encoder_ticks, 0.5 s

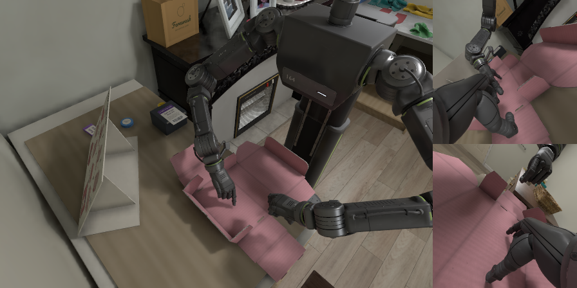R joints 45 32 -73 92 72 -51 -33, 449 -22 32, -1 -1 -100, 14 99 -1, 57, tips 12 -8 104, 12 87 105, 5 36 62, -8 33 55, -18 33 49. L joints 53 62 -80 106 112 -46 -68, 410 161 101, 0 -17 -98, 0 98 -17, 25, tips 13 -13 90, 13 -66 92, 5 -37 63, -8 -34 56, -17 -32 50. Torso joints 772. Base. Camera 824 305 824, -48 -48 -73, -73 69 2
2562,2407,1220,3095,2867,1469,1671,57,12,-8,104,12,87,105,5,36,62,-8,33,55,-18,33,49,2653,2750,1140,3252,3322,1529,1271,25,13,-13,90,13,-66,92,5,-37,63,-8,-34,56,-17,-32,50,772,0,0,2048

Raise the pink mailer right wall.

2590,2295,1229,2879,2977,1450,1458,58,12,-8,104,12,87,105,5,36,62,-8,33,56,-18,33,49,2561,2794,1175,3067,3485,1451,969,25,13,-13,90,13,-66,91,6,-37,62,-8,-34,56,-17,-32,50,772,0,0,2048
